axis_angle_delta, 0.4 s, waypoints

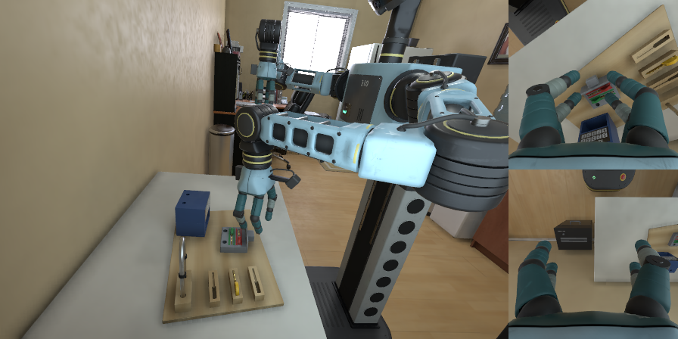R 390 -129 287, 0 0 -100, 0 100 0, 112, tips 19 -66 131, 19 66 131, -19 66 131, -19 -66 131. L 421 275 82, -8 2 -100, 49 87 -3, 36, tips 19 26 131, 19 -26 131, -19 -26 131, -19 26 131. Base. Camera 478 715 394, -9 -92 -39, -99 5 9

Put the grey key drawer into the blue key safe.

right position: 0.0 0.0 0.0; index: 0.0 0.0 0.0; middle: 0.0 0.0 0.0
left position: -1.7 -1.0 -2.1; rotation: -0.03 -0.28 0.96 30.6; gripper: 3.6; index: 0.0 0.0 0.0; middle: 0.0 0.0 0.0; ring: 0.0 0.0 0.0
base: 0.0 0.0 0.0
